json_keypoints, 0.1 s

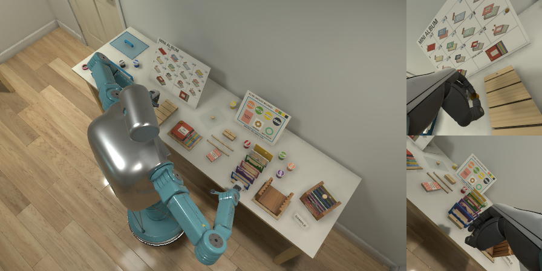R 329 -361 972, 0 0 -100, 95 30 0, 11, tips 15 33 125, 22 60 126, 4 60 125. L 310 408 871, 1 0 -100, -79 -61 0, 5, tips 18 -32 106, 18 -60 108, 6 -45 64. Base. Camera -90 -664 2438, 28 40 -87, 82 -57 1
{"right": {"points": [328.8, -361.3, 1091.8, 313.6, -365.9, 971.8, 343.5, -356.3, 971.8], "thumb": [14.9, 33.4, 124.5], "index": [21.5, 59.8, 125.9], "middle": [4.2, 59.9, 125.4]}, "left": {"points": [309.4, 408.3, 991.4, 300.2, 400.4, 871.3, 320.0, 415.8, 871.4], "thumb": [18.0, -32.4, 106.2], "index": [18.0, -60.0, 108.1], "middle": [6.5, -45.0, 64.2]}, "base": [0.0, 0.0, 0.000]}

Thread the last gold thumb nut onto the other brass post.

{"right": {"points": [328.8, -361.4, 1091.7, 313.6, -366.0, 971.7, 343.6, -356.4, 971.7], "thumb": [15.0, 32.8, 124.5], "index": [21.5, 59.7, 125.9], "middle": [4.3, 59.7, 125.3]}, "left": {"points": [308.1, 356.3, 991.8, 300.3, 348.9, 871.8, 316.5, 362.9, 871.8], "thumb": [17.7, -34.9, 105.2], "index": [19.1, -56.0, 106.5], "middle": [6.5, -45.0, 64.1]}}
